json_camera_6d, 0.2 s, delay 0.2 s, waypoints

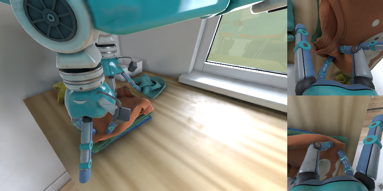R -103 83 246, -5 83 56, -99 2 -11, 23, tips 0 -18 123, 96 0 109, 0 19 123, -94 0 111. L -107 -11 375, 1 84 54, 31 51 -80, 18, tips 0 19 121, 86 0 117, 0 -13 120, -85 0 117. Base. Head 0 35. Camera 270, 0 -82 -58
{"right": {"position": [-0.103, 0.083, 0.246], "rotation": [0.107, 0.563, -0.820, -0.993, 0.023, -0.115], "gripper": 0.023, "thumb": [0.000, -0.018, 0.123], "index": [0.096, 0.000, 0.109], "middle": [0.000, 0.019, 0.123], "ring": [-0.094, 0.000, 0.111]}, "left": {"position": [-0.107, -0.011, 0.375], "rotation": [0.949, -0.176, 0.260, 0.314, 0.515, -0.798], "gripper": 0.018, "thumb": [0.000, 0.019, 0.121], "index": [0.086, 0.000, 0.117], "middle": [0.000, -0.013, 0.120], "ring": [-0.085, 0.000, 0.117]}, "base": [0.000, 0.000, 0.000], "head": [0.002, 0.612]}

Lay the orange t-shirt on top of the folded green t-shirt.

{"right": {"position": [-0.103, 0.085, 0.246], "rotation": [0.103, 0.561, -0.821, -0.994, 0.019, -0.112], "gripper": 0.022, "thumb": [0.000, -0.018, 0.123], "index": [0.096, 0.000, 0.109], "middle": [0.000, 0.018, 0.123], "ring": [-0.096, 0.000, 0.108]}, "left": {"position": [-0.106, -0.010, 0.376], "rotation": [0.948, -0.175, 0.266, 0.319, 0.514, -0.796], "gripper": 0.023, "thumb": [0.000, 0.019, 0.122], "index": [0.089, 0.000, 0.114], "middle": [0.000, -0.018, 0.123], "ring": [-0.090, 0.000, 0.114]}, "base": [0.000, 0.000, 0.000], "head": [0.002, 0.614]}
